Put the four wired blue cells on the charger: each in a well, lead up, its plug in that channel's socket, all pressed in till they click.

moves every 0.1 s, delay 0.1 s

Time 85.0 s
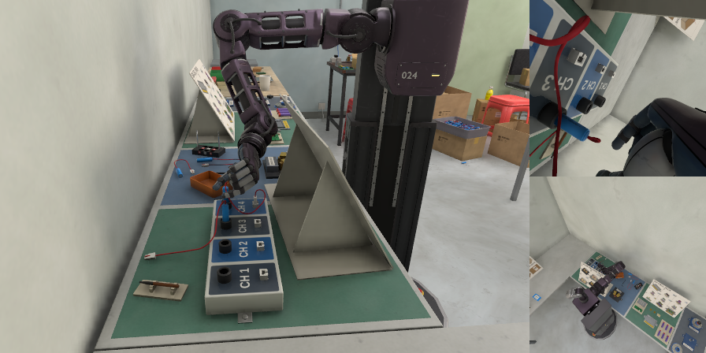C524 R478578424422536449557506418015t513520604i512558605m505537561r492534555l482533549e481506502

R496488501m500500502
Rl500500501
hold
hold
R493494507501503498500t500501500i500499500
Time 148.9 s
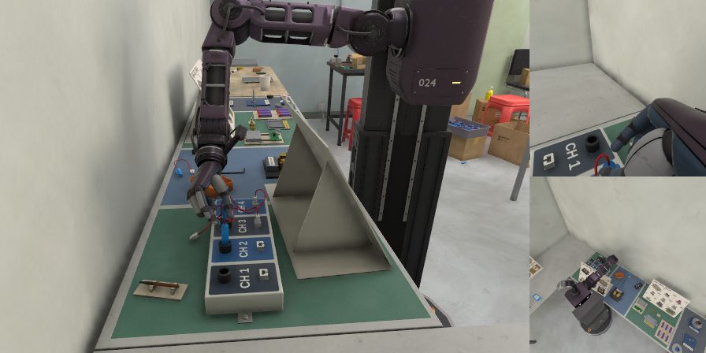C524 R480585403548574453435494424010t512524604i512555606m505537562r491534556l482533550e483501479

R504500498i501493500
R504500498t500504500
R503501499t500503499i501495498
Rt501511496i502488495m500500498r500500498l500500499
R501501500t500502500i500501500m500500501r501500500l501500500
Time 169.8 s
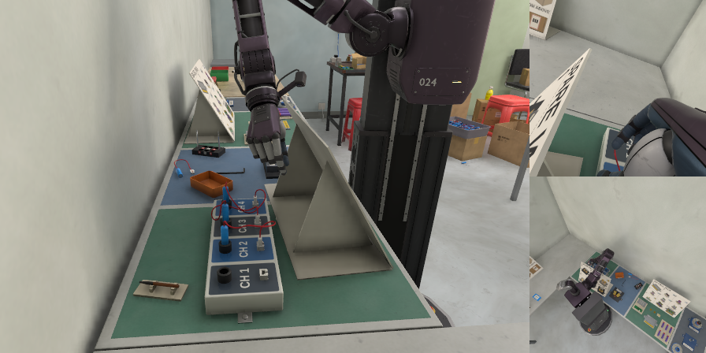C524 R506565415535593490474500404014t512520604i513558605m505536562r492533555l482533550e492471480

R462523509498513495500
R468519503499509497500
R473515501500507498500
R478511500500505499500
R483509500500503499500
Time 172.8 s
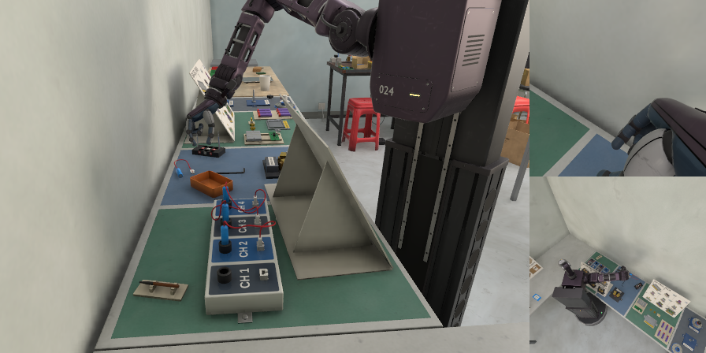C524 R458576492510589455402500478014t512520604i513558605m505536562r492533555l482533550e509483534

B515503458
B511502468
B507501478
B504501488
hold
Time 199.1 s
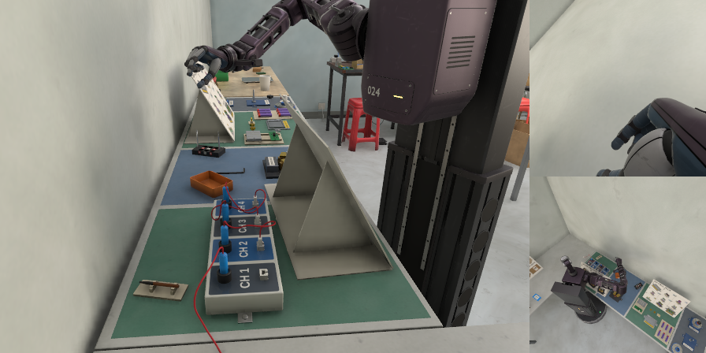C524 R460532471463561429454422457014t513521605i513558606m505537563r492534555l482533550e530489546

B498504523
B497505531
B497506539
B497506547
B496507554
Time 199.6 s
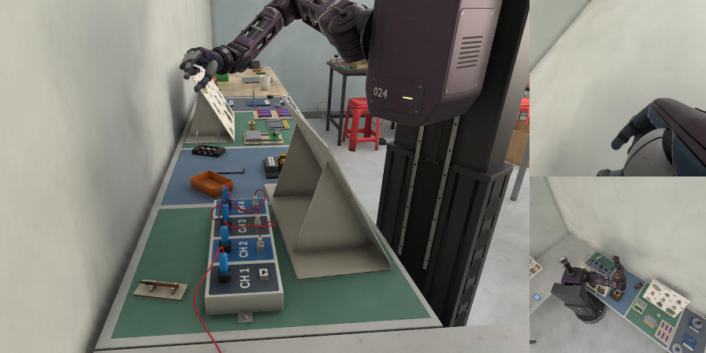C524 R461532456471561426459422453014t513521605i513558606m505537563r492534555l482533550e521489537

B495508560
B494510565
B494511571
B494511575
B494511578
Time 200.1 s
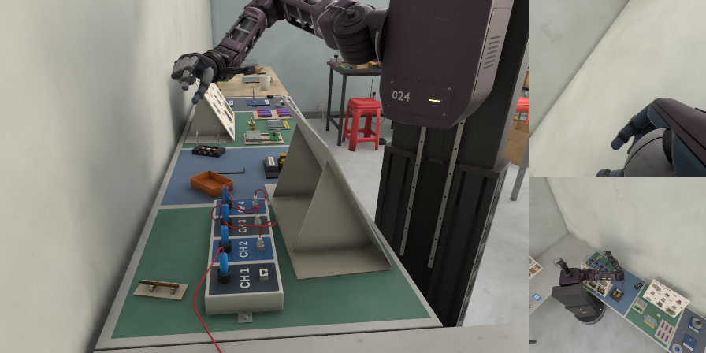C524 R467532424489561421471422444014t513521605i513558606m505537563r492534555l482533550e506489516

B493511582
B493511584
B493512585
B493512587
B493512585
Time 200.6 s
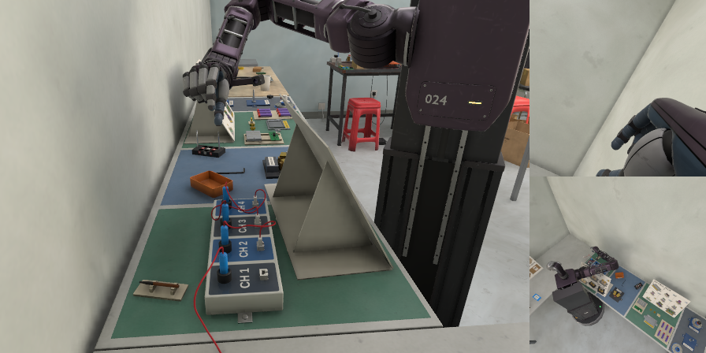C524 R489532383516561422491422438014t513521605i513558606m505537563r492534555l482533550e496489485

B493512585
B493512582
B493511579
B494511577
B494510573
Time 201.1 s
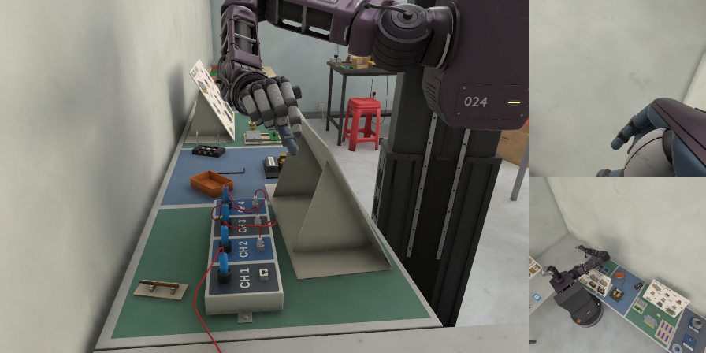C524 R515532357536561429508422437014t513521605i513558606m505537563r492534555l482533550e495489454

B495510569
B495509562
B496508556
B496507549
B497506543
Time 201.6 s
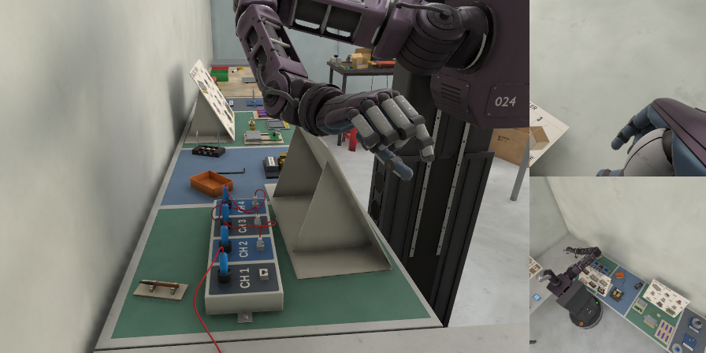C524 R543532340552561440522422441014t513521605i513558606m505537563r492534555l482533550e500489431

B497505535
B498504527
B498503519
B499502512
hold
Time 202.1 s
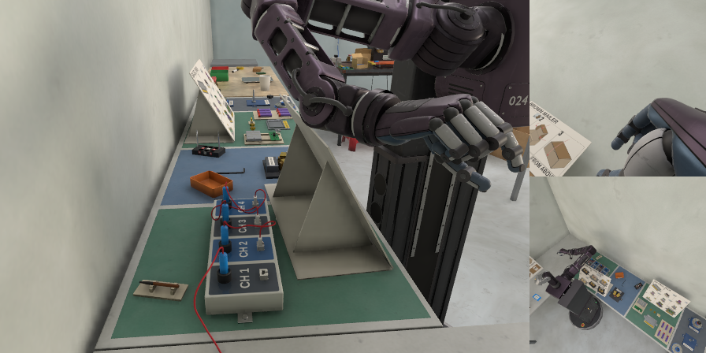C524 R557532335558561446528422444014t513521605i513558606m505537563r492534555l482533550e504489423

hold
hold
R489501502505506499500
R476503504510512497500
R461506508514519495500
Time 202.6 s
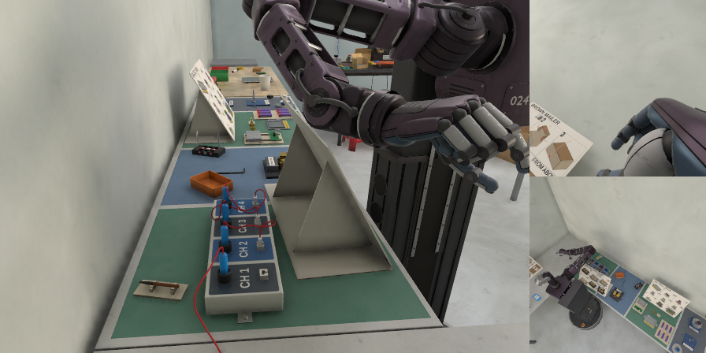C524 R555532335556562446525425439014t513521605i513558606m505537563r492534555l482533550e505487425

R452510509517523493500
R447514511519526493500
R445519512520527492500
R444523513519527492500
R443529513519528492500
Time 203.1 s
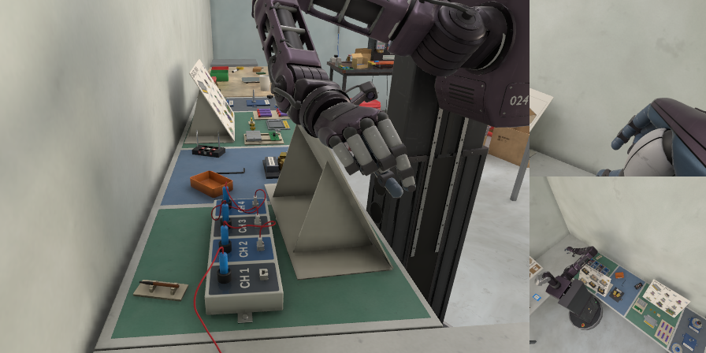C524 R529539341542573446487446417014t513521605i513558606m505537563r492534555l482533550e508480435

R446534513518527492500
R448539512516526492500
R452544511515524492500
R455548510514523492500
R460552509512522492500
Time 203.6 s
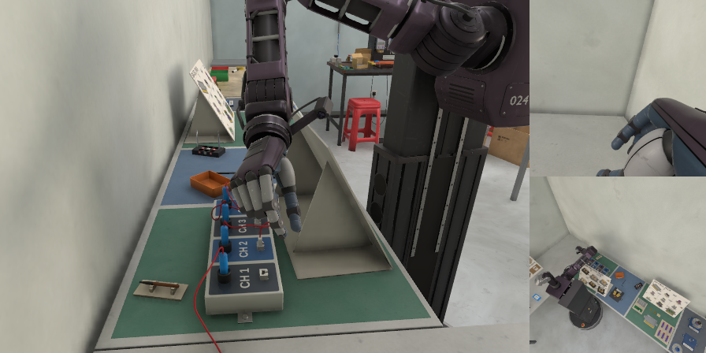C524 R502558347532582452444475421014t513521605i513558606m505537563r492534555l482533550e507481429

R465555508510520493500
R471558505509517494500
R476560502508515494500
R485556498506512496500
R493549496504508497500
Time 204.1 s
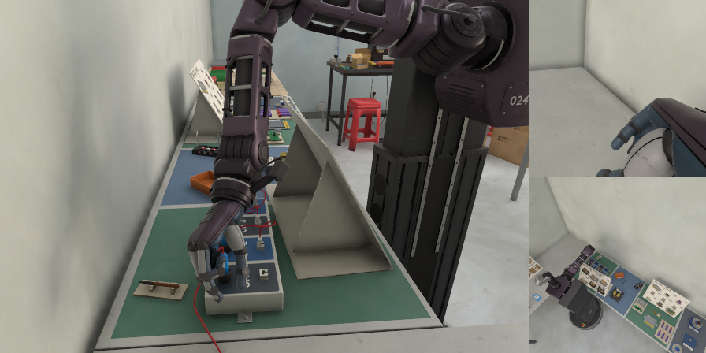C524 R486586350529585456421495439014t513521605i513558606m505537563r492534555l482533550e503495414

R499539494503505499500
R502530494
R503517496501501500500
R502507498
hold
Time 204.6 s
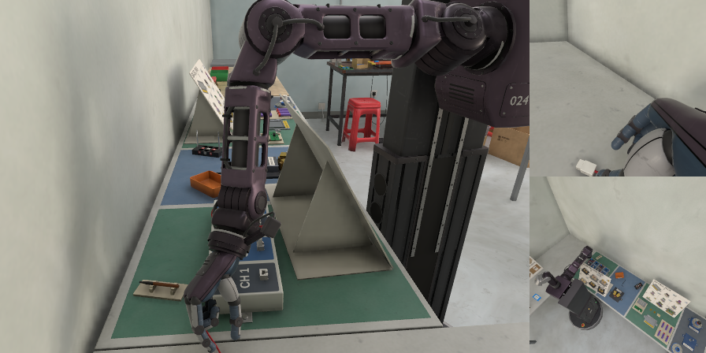C524 R485601348528586457417499444014t513521605i513558606m505537563r492534555l482533550e503505407

hold
hold
hold
R502499499
hold
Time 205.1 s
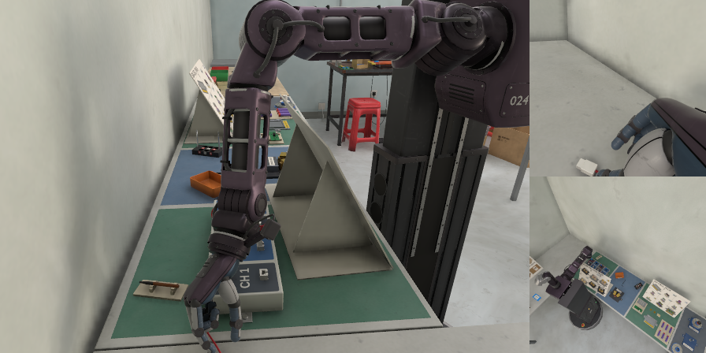C524 R485601348528586457417499444014t513521605i513558606m505537563r492534555l482533550e503505407

hold
hold
R506507493
R509516488
R509522489500501499500
R504521494
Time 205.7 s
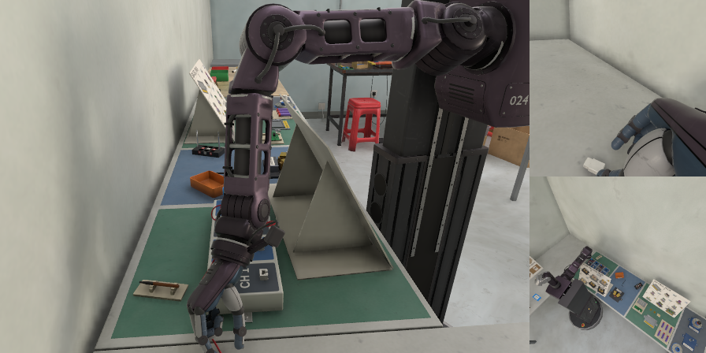C524 R487605345528586457417499444014t513521605i513558606m505537563r492534555l482533550e504510403

R502513499
R501505500
hold
Rm500500499
Rt498500500
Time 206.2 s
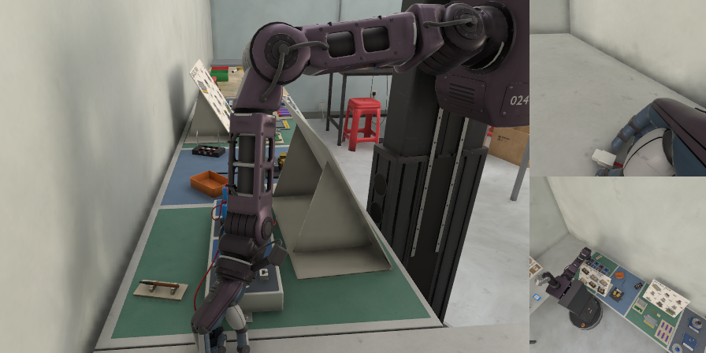C524 R488610344528585457417500445014t514521605i513558606m506537562r492534555l482533550e505513402

Rt499506500i500494500
hold
Ri500494500
Rt498506499i500493499
Rt498506500i500493500
Ri500493500
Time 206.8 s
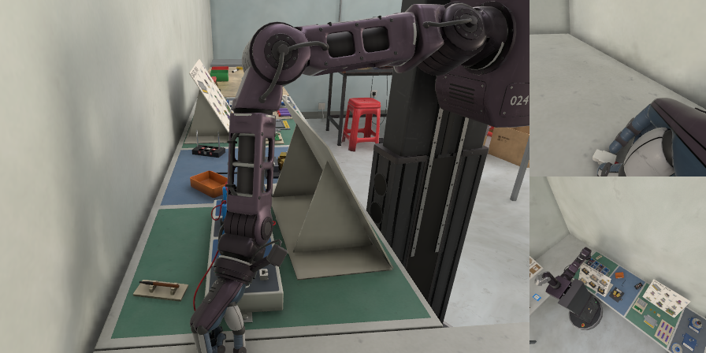C524 R488610344528585456416499445004t514528605i513551606m506537562r492534555l482533550e505513402

Rt499503499i501496499
R502502500501499500500t500511496i502488496m500500499r500500499l500500499
Rt500517494i503482493m500500497r500500497l500500498
Rt500519494i503481493l501500498
R503494501m500500497l501500498
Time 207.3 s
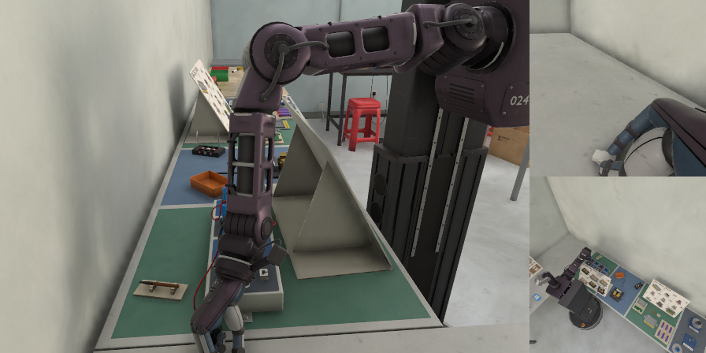C524 R488610344528586457417500444001t514529605i513549606m506537560r492534553l482533548e505513402

R503481503500501499500m500500497r500500498l501501498
R502465506500505496500t501516495i503483494r500500498l500500498
R503455513501511490500t500511496i502488496m500500497r500500498l500500498
R504455517502517484500r500500498l500500498
R504461519503521480500t501512496i502487495m500500498r500500498
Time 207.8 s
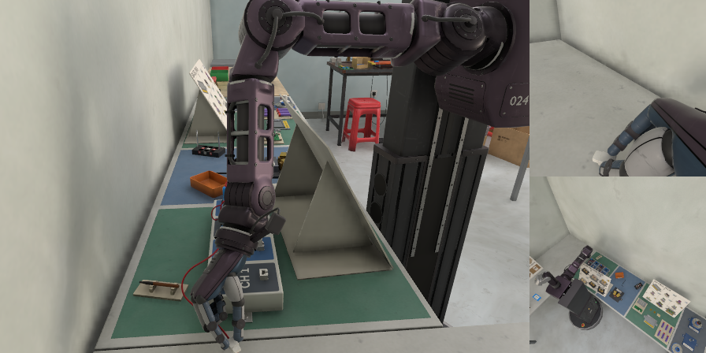C524 R488594349532583454411511457002t513529605i513549606m506537556r492534550l482534545e503498410

R505469518504522478500t501514496i502486495m500500498l500501498e506464509
R504474517505523477500t502516495i503484494r499501498e509465501
R505478516507522477500t502518494i503483494m500501498e510468496
R505481516509521477500t502519493i504482493
R505483516510521477500i503481492r500501499
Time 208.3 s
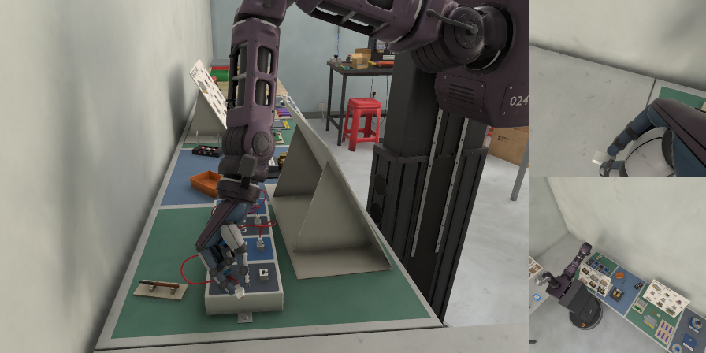C524 R491581357543573447413548495001t512530605i518548607m506538553r491535548l482535543e508480412

R505486517512520478500e506484504
R505487516513519478500t502509496i496492496r500501499e504490507
R504489518516519478500e501496509
R504492514514515482500e499501507
hold
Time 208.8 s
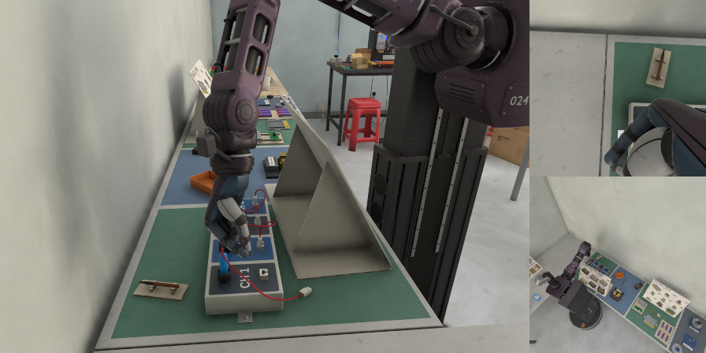C524 R493575366552568447440572534000t507540601i515538603m506538553r491536547l482535543e510475415

R502499501
hold
Rt506502500i500498499m500500498r500501499l500501499
Rt506497502i500503501m500500499
R507493503505501503500t505494502i500506502m500500501r500500501l500500501
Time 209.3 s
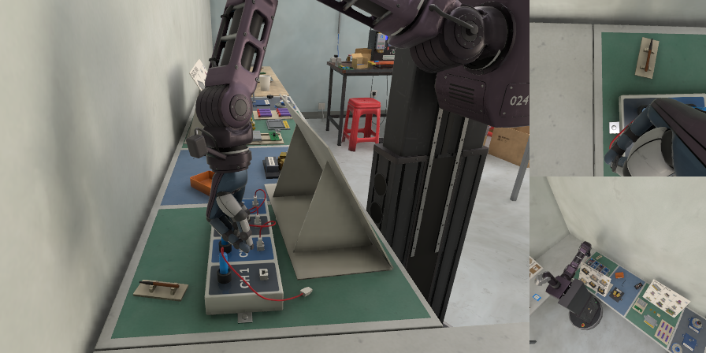C524 R493575366552567448442573536000t507538602i515540603m506538552r492536546l482536542e510475415

R515485507512502507500t505489502i500511502m500500504r500499503l501498502e516474484
R525478512520502511500t504485502i499516502m500499506r500498507l501499504e531460466
R532476515526502514500t502487501i498514501m500497508r500498507l500499504e546456446
R536486517529503516500m500499507l500499503e555468428
R538501517531503517500t501496500e553489425
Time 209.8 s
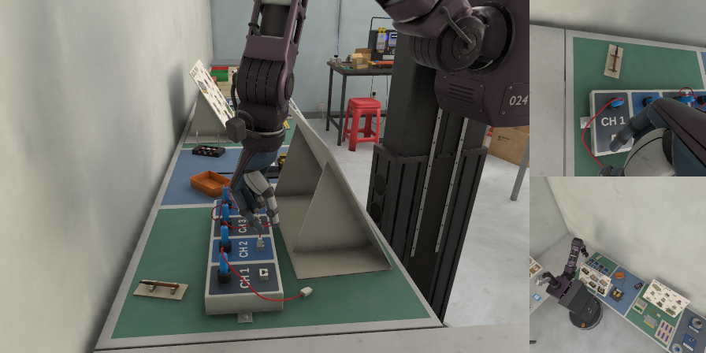C524 R504567373535590473432545559012t511522604i513557606m506536561r492534554l482534547e527458395

R535515517529503516500t501499500r500500502l500500501e542511430
R530522515525503514500r500500501l500500501e529526442
R524524513520502511500l500500501e516530457
R519521510516502509500l500500501e507530470
R512514507510501506500l500500501e500521484
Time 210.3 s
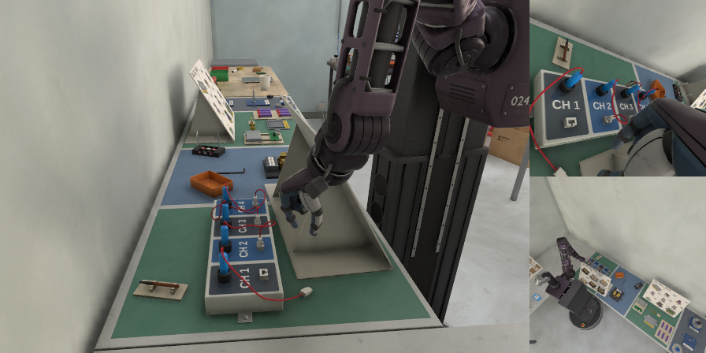C524 R517577381513598511430501571014t512521604i513558606m506537562r492534555l482533549e542468367

Re498510494
hold
Rl501500501
hold
hold
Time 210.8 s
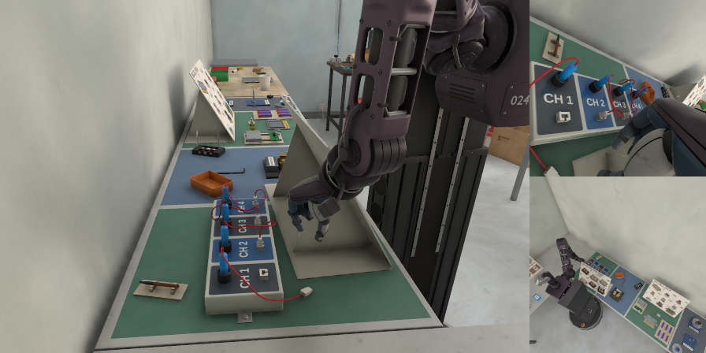C524 R518578382511598515430497571014t512521604i513558606m506537562r492534555l482533550e542470366

hold
R500500501
R500500502
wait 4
R501505500e500506501
R501513500e500514501
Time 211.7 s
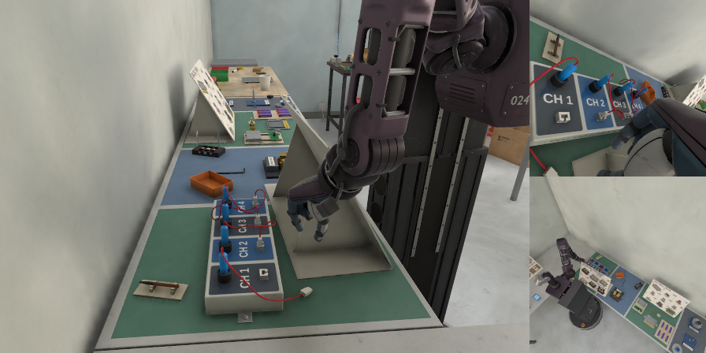C524 R518579382511598515430497571014t512521604i513558606m506537562r492534555l482533550e541471366

R501522501e499523500
R500527501e498527498
R501528501e498529497
R501524500e499525499
R501522500e499523500
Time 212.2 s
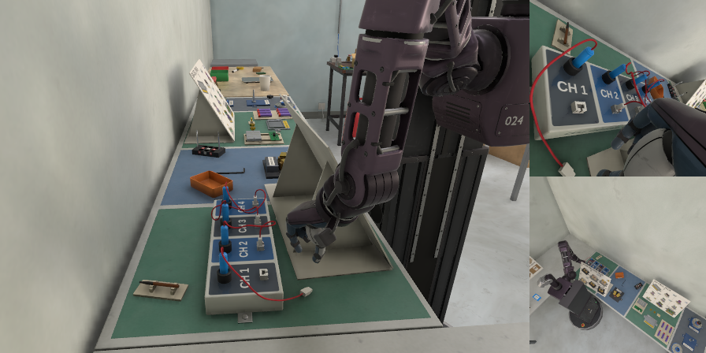C524 R518593382511598515430497571014t512521604i513558606m506537562r492534555l482533550e541483365

R501520500e499522501
R501520501e499521501
R501516501e500518503
R501509500e500511503
Re500504502
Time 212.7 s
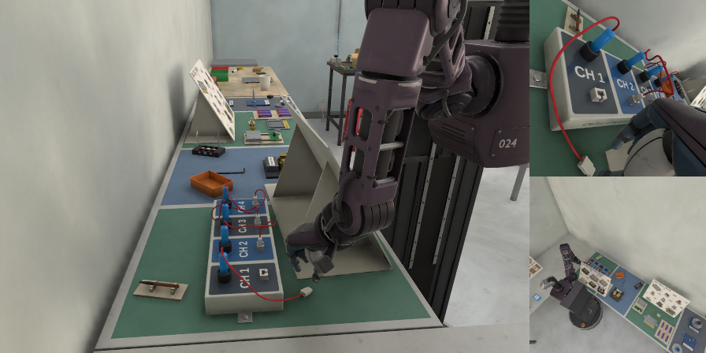C524 R518600382511598515430497571014t512521604i513558606m506537562r492534555l482533550e541492366

hold
hold
R499511500499500499500e489510502
R497521499498501498500e480518503
R497525499498501498500e482522500
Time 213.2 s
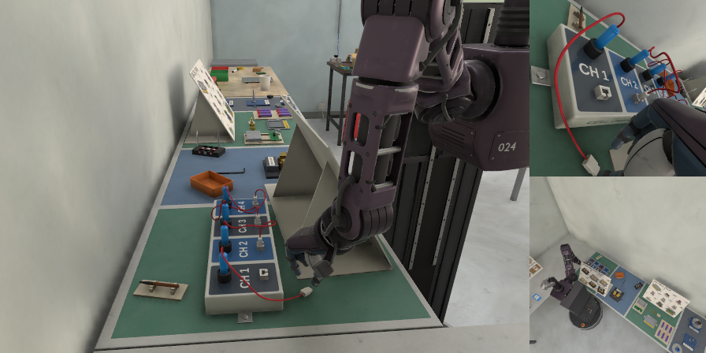C524 R518604382512598514430499571014t512521604i513558606m506537562r492534555l482533550e538495367

R499521499
R501513500
hold
hold
Rt500505500i500494500
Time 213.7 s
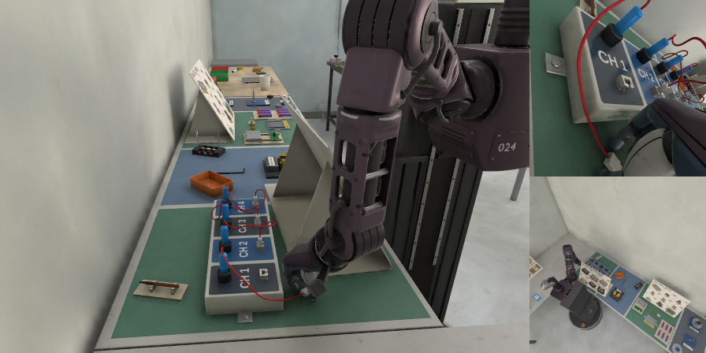C524 R517609382513598513430499572014t512521604i513558606m506537562r492534555l482533550e536500365

hold
Ri500494500
Rt500504500i501492499
Rt500504500i501492499
Ri501492499
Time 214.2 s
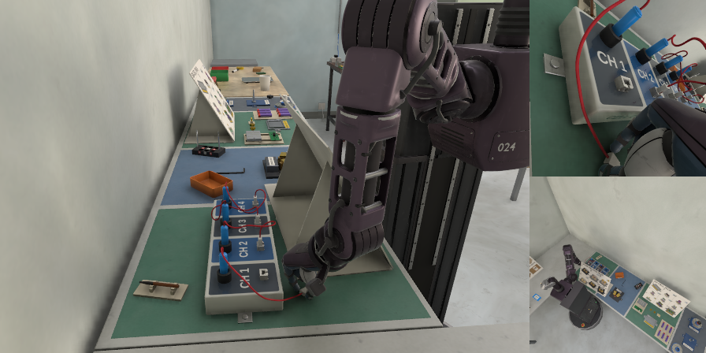C524 R517609382513598513430499572005t513527604i513552606m506537562r492534555l482533550e536500365

Rt500504500i501493499
Rt500499500i501495499
Rt500505498i501492497m500500499
Rt501511496i502486495m500500497r500500498l500500498
R501499498t502516495i503484494
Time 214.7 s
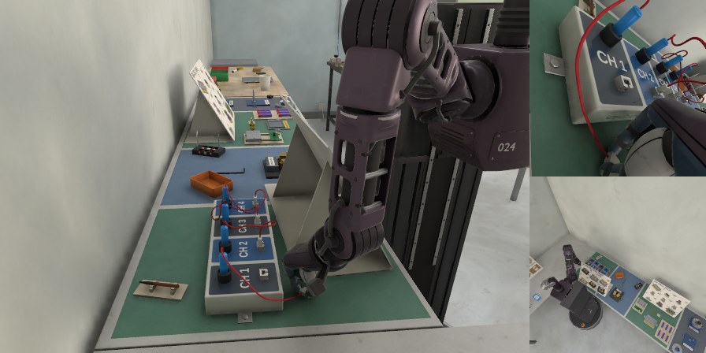C524 R517609382513598513430499572002t512529604i513549605m506537561r492534555l482533550e536500365

R498488495t502515495m500500497r500500497
R493476492500499500500t502512496i502488496m500500497l501500498
R486468487500493500500t501507498i501492498r500500498
R481468484501486499500i500493498m500500497r500500498l500500498
R483476486501478497500t501508498i501491497r500500498l500500498e491482522
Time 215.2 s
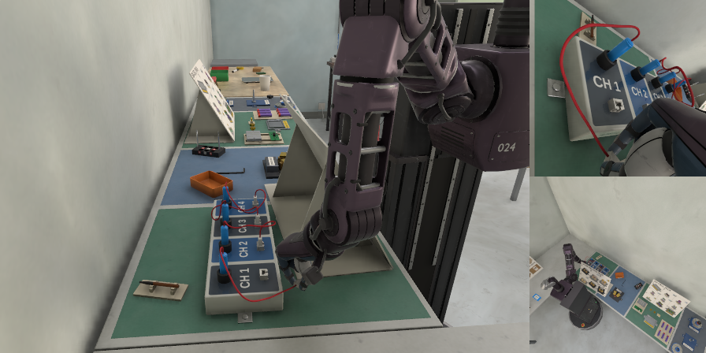C524 R512599377513598514424500565002t513529604i513550606m506537557r492534552l483533547e536491371

R487485490500472495500t501510497i502489496m500500497r500500498e483488527
R491492494499469493500t501511496i502488495r500500498l500500498e480492529
R493495496499468493500t502513495i502487495m500500498r500501498e483493527
R495495497498468492500t502515494i502486494m500501498l500501498e489492523
R496496498497469491500t502515495r500501499e495490519
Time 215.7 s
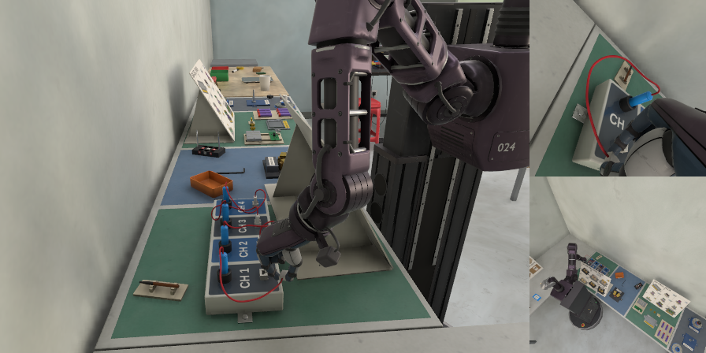C524 R507594374515597521402511519001t513529604i513549605m506537553r492534549l482534544e528486384

R496496498497469491500r500501499
R496496498497469490500t502514495l500501499
R496496499496469489500
R496496500495469489500
R496497500494470489500r499501499
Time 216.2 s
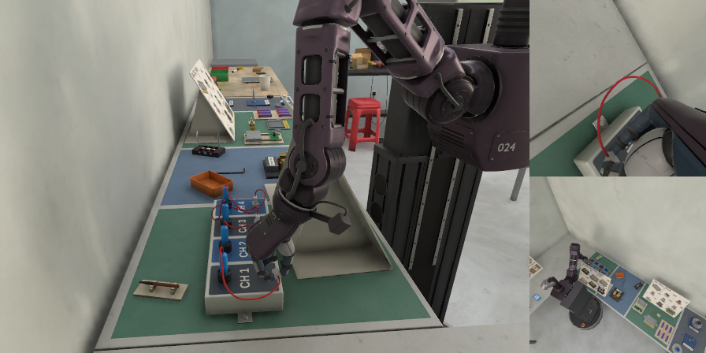C524 R505592373520595524410528466002t513529604i513549605m506538553r492535548l482535543e526481394

R496497500494470488500
R496498501493471488500
R496498502492471487500
R497498502491472487500e490507508
R497498503490472487500
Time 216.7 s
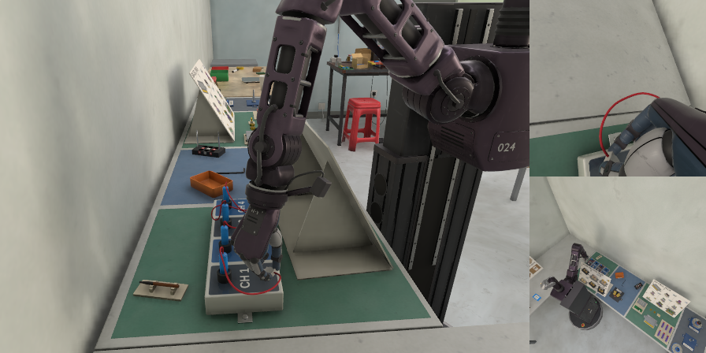C524 R502591373529593524451536421002t513529604i513549605m506538553r491536547l482535542e524482398

R498499505487473487500
R498499507485474488500
R499500508482476489500
R499500509481477491500
R500501511481480494500
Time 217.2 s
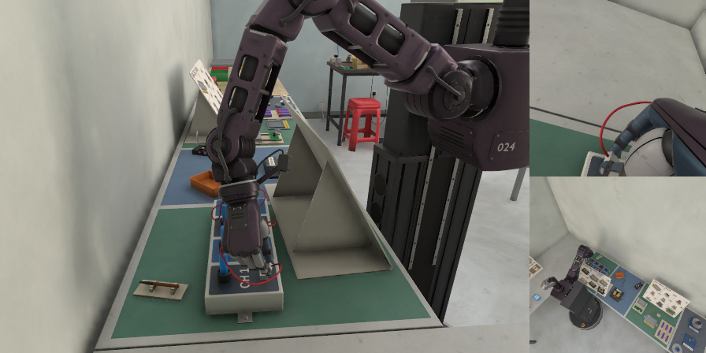C524 R501591376537592514492518402002t513529604i513549605m506538553r491536547l482535542e514490411

R501502513483485496500
R503506515488491498500
R504509515494496499500t501512496i502489496
R504507510498499500500t500507498i501492497
Rt500506498i501493498m500500501r500500501l500500501
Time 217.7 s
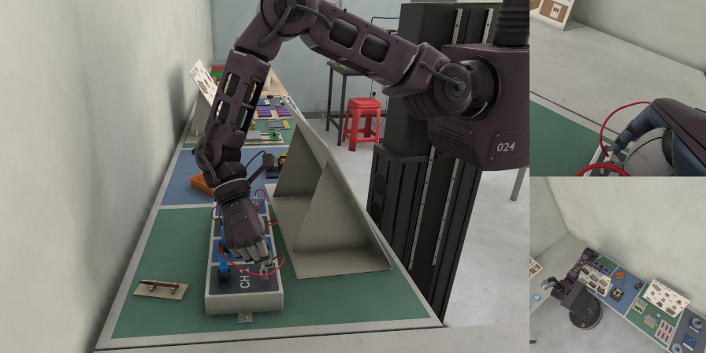C524 R502594383539592503507500400002t513529604i513549605m506538553r491536547l482535542e509497419

hold
Rm500499502
Rr500500501l501499501
hold
R502501500t501505499i501494498
R505503500499502501500m500500501r500499501l500500501
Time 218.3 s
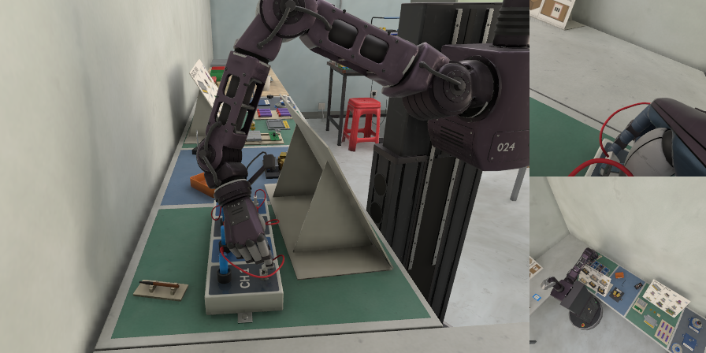C524 R502594383539592503507500400002t513528604i513549605m506537554r491536549l482534544e509497419

R505505500499503501500t501504499i501495498m500500502
R502504500i501495499r500499501l500500502
R499503499t500505499r500500501
R498502499
R497502499
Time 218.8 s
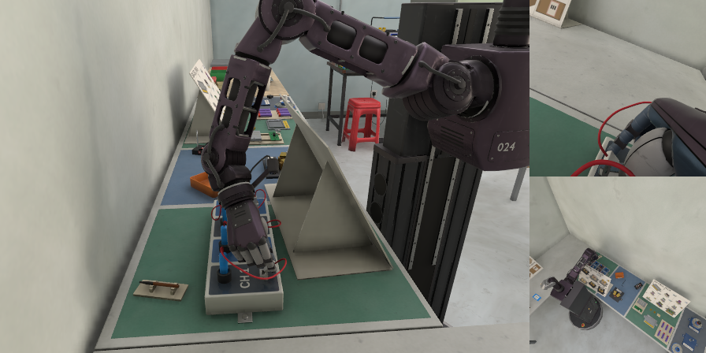C524 R503596383538592501505499400003t514528604i514549606m506537556r491535550l482534546e509498420

R496501500
R497499499
R496498499
R496498499
R496499500
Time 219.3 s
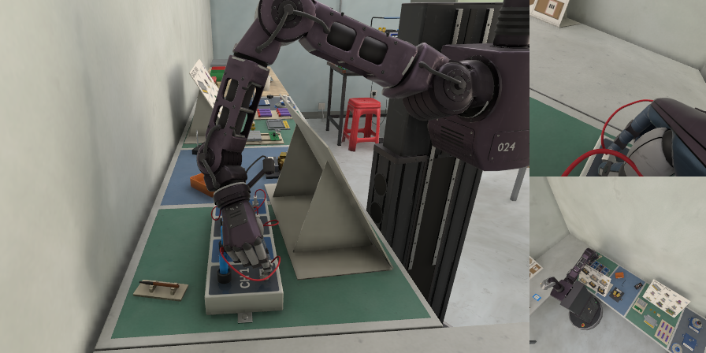C524 R500595383538592501505499400003t513528605i514549606m506537556r491535550l482534546e509498419

R497500500
R497500499
R498499499
hold
hold
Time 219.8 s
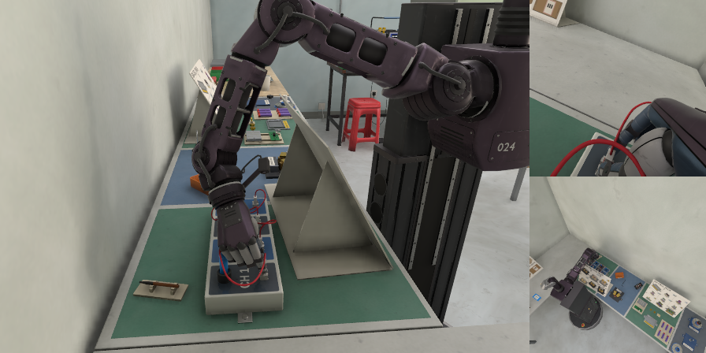C524 R499595383538592501505499400003t513528605i514549606m506537556r491535550l482534546e509499419

hold
hold
hold
R501500499
hold
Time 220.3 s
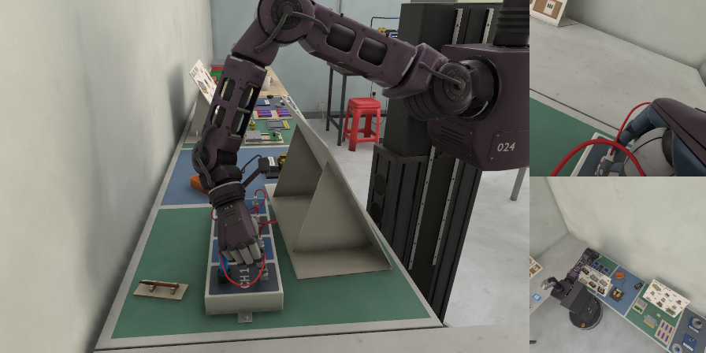C524 R499595383538592501505499400003t513528605i514549606m506537556r491535550l482534546e509499419

hold
hold
R501500499500502500500t500509498i501491497
R501501499500505500500t500510497i501489496m500500499r500500498l500500499
Rt500511497m500500498l500501498
R501502499
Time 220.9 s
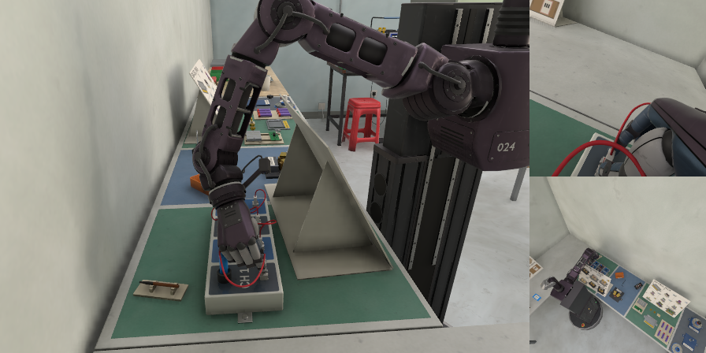C524 R499595382539592499501499400002t513528605i513548606m506537556r491535550l482534545e509498420

R502503500498502500500m500500498r500501498l500501498
R503504501496503500500t500512496i502489496
R502503500500499500500t501514495i503487495m500501498
R500503498505495501500t501516494i503485494
R499503498504497501500t501518494i503482493
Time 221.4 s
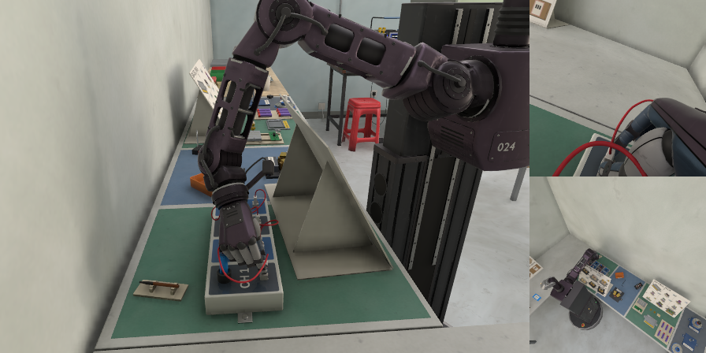C524 R499596383538592498500498400002t513529604i515548606m506538553r491536547l481535543e508499419

R499503499501501500500t501519492i502480491
R500502500499502500500t501521491i503479490
R501502500499501500500
Rt501521492
hold
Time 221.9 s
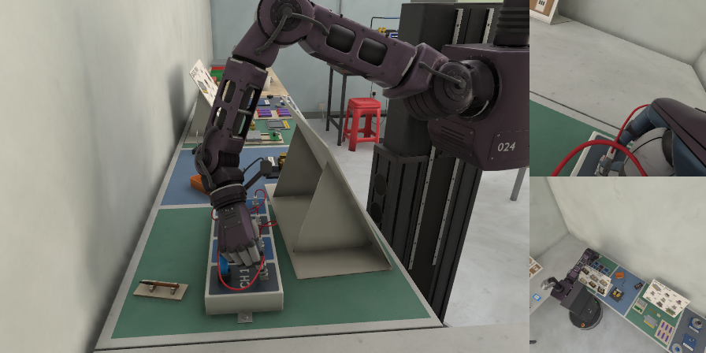C524 R499596382538592499500499400001t514529604i514548606m506538552r492536547l481535543e508499420

hold
R501501500497498500500
R501501501494498500500
R502501501492501499500
R503501502492504499500
